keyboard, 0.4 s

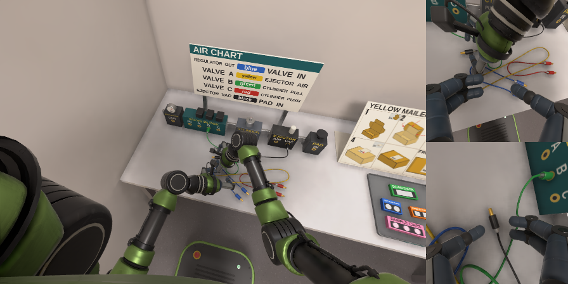R 27 832 452, -30 81 50, 30 -41 86, 36, tips 0 -27 130, 12 26 131, -12 26 130. L 35 747 314, 42 73 53, 86 -15 -48, 41, tips 0 30 129, 12 -28 131, -12 -28 130. Base. Camera 859, 0 84 54, 100 0 0

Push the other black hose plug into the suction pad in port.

R> a1 f20 w4 k11 q6 x15 thumb 0 5 0 index 0 -5 0 middle 0 -5 0
